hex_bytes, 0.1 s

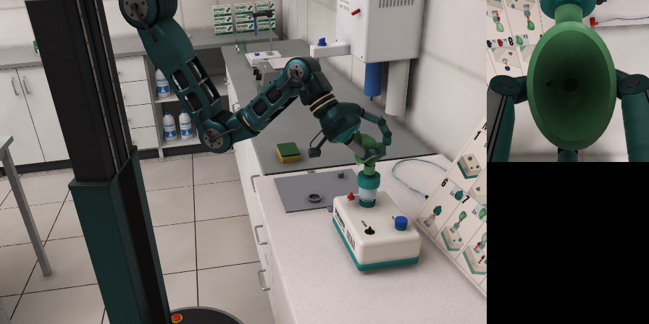R 276 444 891, 80 60 8, 24 -43 87, 17, tips 0 -15 152, 18 10 152, -13 7 152. Base. Camera 682, -3 46 89, 100 7 0

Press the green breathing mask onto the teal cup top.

8187EC80F800800800FC28008008007E57F37E58227E97DC800800800
